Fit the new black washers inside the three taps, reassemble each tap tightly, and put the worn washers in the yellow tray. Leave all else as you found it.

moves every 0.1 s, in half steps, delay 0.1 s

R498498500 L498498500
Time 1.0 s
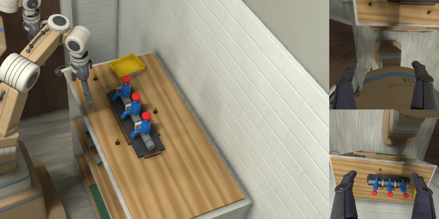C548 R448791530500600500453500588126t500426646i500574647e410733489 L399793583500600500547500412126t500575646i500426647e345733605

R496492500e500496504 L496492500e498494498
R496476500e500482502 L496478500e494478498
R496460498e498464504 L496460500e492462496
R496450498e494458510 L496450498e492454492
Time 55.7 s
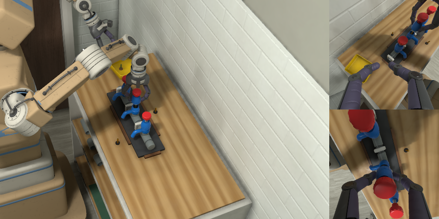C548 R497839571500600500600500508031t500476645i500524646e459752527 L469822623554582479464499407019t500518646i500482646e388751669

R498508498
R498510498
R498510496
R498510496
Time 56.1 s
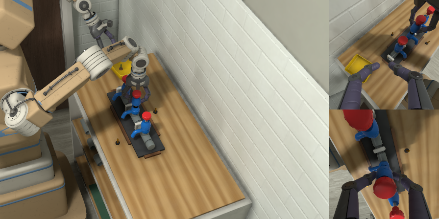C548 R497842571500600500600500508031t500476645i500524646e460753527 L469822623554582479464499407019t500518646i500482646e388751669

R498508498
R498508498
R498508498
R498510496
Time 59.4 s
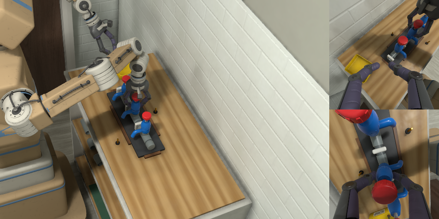C548 R498848571499600500400499499031t500477645i500524646e466767528 L469822623554582479464499407019t500518646i500482646e388751669

R502496498500614498500e500504502
R502496498500612498500e500504502
R502496496500614498500e498498502
R502496496500612498500e498498502
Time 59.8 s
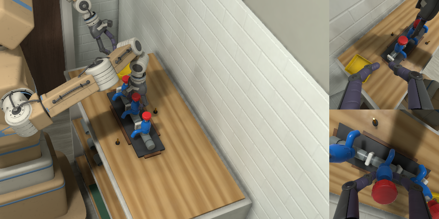C548 R498848571499600500432500574031t500476645i500524646e466767528 L469822623554582479464499407019t500518646i500482646e388751669

R500496496500612498500e500504502
R500496496502614498500e500504502
R500496496502616500500e500500500
R500496496500612500500
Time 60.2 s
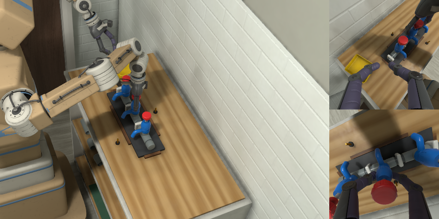C548 R498848571500600500509500600031t500476645i500523646e466767527 L469822623554582479464499407019t500518646i500482646e388751669

R500496496500612498500e498504506
R498496496500612498500e498498502
R498496496500614498500e498498502
R498496496500612500500
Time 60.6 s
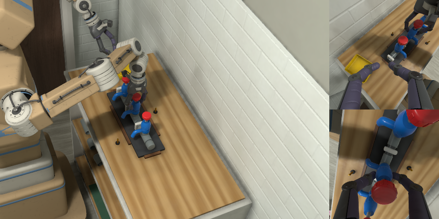C548 R497848571500600500580500560031t500476645i500523646e466767527 L469822623554582479464499407019t500518646i500482646e388751669

R498496496500604500500
R498496496500594498500
R498496496500558498500
hold
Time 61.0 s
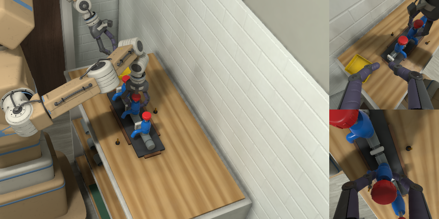C548 R497848571500600499600500493031t500476645i500523646e466769528 L469822623554582479464499407019t500518646i500482646e388751669

hold
R498496496500500500500
hold
hold
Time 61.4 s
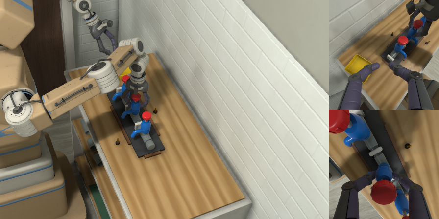C548 R497848571500600499599500489031t500476645i500523646e467770528 L469822623554582479464499407019t500518646i500482646e388751669

Rt500529487i500457475
R498496496502498498500t500510497i500483495
R498496496502496498500t500499500i500501500
R498496496500494500500t500497500i500503500
R498498498500480500500t500496500i500505500
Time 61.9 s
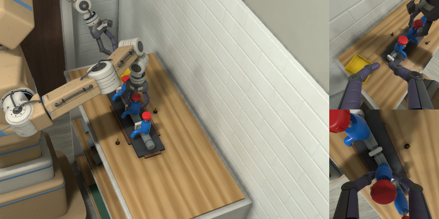C548 R498848571501600500600499490034t500474646i500524646e467770527 L469822623554582479464499407019t500518646i500482646e388751669

R498498500500460500500i500503500
R496498498500428500500e494486502
R496496498500398500500
R496496496500382500500
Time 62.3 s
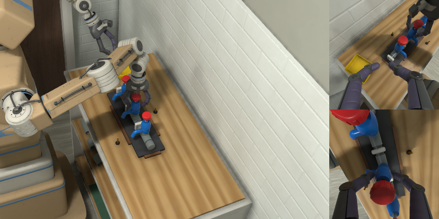C548 R498848572500600500599500512041t500470646i500527646e466768528 L469822623554582479464499407019t500518646i500482646e388751669

R498498496500378500500i500502500
R498498496500382500500
R496496496500382502500i500502500
R496496496500378502500e496498504
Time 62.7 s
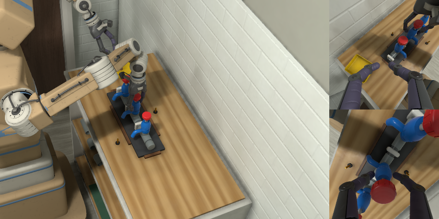C548 R498848572501600500548500588043t500470646i500529646e465764527 L469822623554582479464499407019t500518646i500482646e388751669

R498498496502378500500e500506506
R498498498502380500500e502510504
R498498498500380500500
R498498496500378500500e496502508
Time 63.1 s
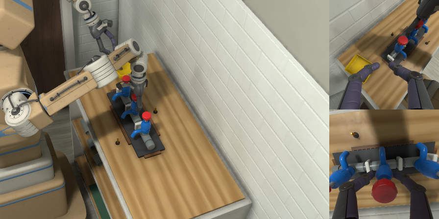C548 R498848572500600501462499593044t500470646i500530646e465763527 L469822623554582479464499407019t500518646i500482646e388751669

R498496496500380500500e498504506
R496498496500380500500e500508506
R496498498500380500500e498508508
R498496498500380500500e498508508
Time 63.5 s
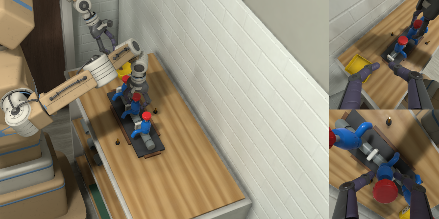C548 R498848571500600500404500529044t500470646i500530646e464763527 L469822623554582479464499407019t500518646i500482646e388751669

R498496498500382500500e498506506
R496498498500380500500e498506506
R496498496500376500500e498506506
R498496496500378500500
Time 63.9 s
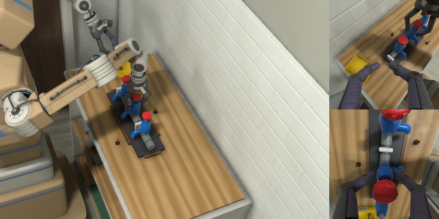C548 R498848572500600500411499455044t500470646i500530646e464763528 L469822623554582479464499407019t500518646i500482646e388751669

R498496498500380500500e498502504
R498496498502378500500e500506506
R498498496500380500500e502508502
R498498496500382500500
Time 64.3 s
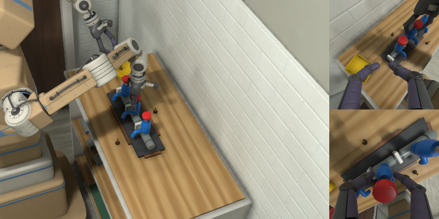C548 R498847572500600500491500400044t500470646i500530646e464762528 L469822623554582479464499407019t500518646i500482646e388751669

R498498496500378500500e498502504
R496496496500380500500
R496498498500380500500e496496504
R498496498500386500500
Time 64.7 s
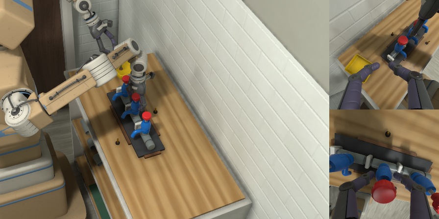C548 R498847571500600499570499429044t500470646i500530646e464761527 L469822623554582479464499407019t500518646i500482646e388751669

R498498498500400502500
R498498496500440502500
R498498496502478500500
hold
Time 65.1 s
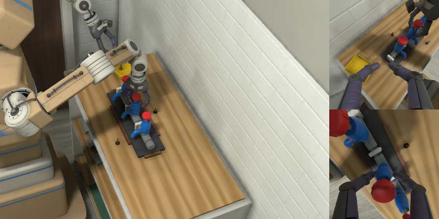C548 R498847571500600499599500489044t500470646i500530646e462759528 L469822623554582479464499407019t500518646i500482646e388751669

hold
R496496498500502500500t500504500i500495500
hold
R498498500500502500500t500504500
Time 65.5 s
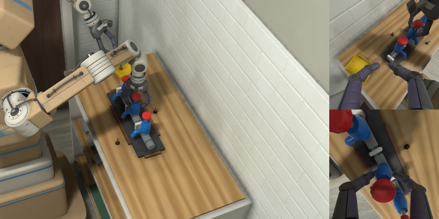C548 R498847571500600500600500491042t500470646i500529646e463758527 L469822623554582479464499407019t500518646i500482646e388751669

R498498498t500501500i500499500
R498498498500502500500t500515496i500479493
R498498498500508500500t500529487i500459479
R498498498500532500500t500538480i500449467
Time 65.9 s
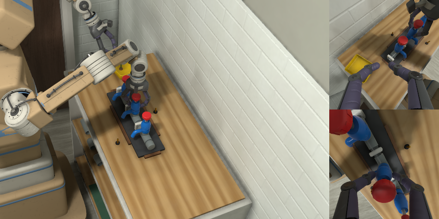C548 R498847572500600500599500490034t500474646i500525646e462758527 L469822623554582479464499407019t500518646i500482646e388751669

R498498498500562500500t500534482i500453471
R498496498500590500500t500533484i500454473
R498496498500608498500t500531486i500456476
R498498498500618498500t500530487i500457477
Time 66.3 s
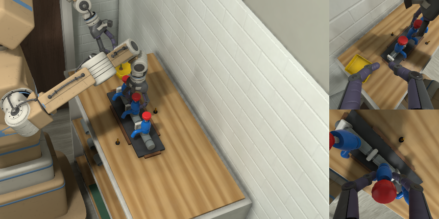C548 R497847572500600500587500451031t500476645i500524646e463761528 L469822623554582479464499407019t500518646i500482646e388751669

R498496498500618500500t500529487i500458478
R498496498500618500500t500528488i500459479
R498498498500616500500t500527488i500460479
R498498498500618500500t500527489i500460480e500512506
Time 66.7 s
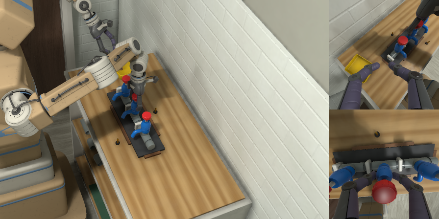C548 R498847572500600499520499402031t500476645i500524646e465765528 L469822623554582479464499407019t500518646i500482646e388751669

R498498498500620500500e498502504
R496498498500618498500e498502504
R496498498500620498500t500526489e500504502
R498498498500620500500e498502504
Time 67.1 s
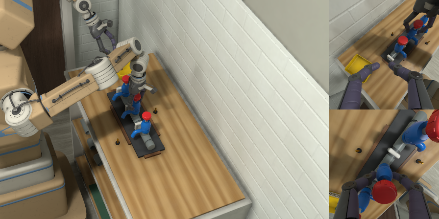C548 R498848571500600499438499421031t500476645i500524646e465766528 L469822623554582479464500407019t500518646i500482646e388751669

R498498500500616500500i500461481
R498498500500616500500e498506506
R498498500500618498500e498498502
R498498500500620498500t500525490i500462481
